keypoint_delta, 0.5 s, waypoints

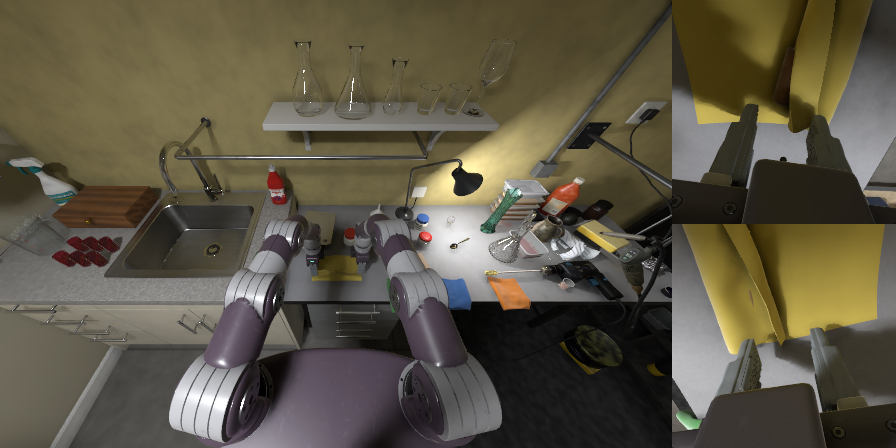R 107 864 523, 0 100 -10, -1 10 100, 44. L -93 865 513, 1 99 -11, 0 -11 -99, 44. Base. Head 0 48. Camera 1698, 0 75 67, 100 0 0

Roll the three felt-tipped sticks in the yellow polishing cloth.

R499500503501502505501499506 L500500502500502507500499507
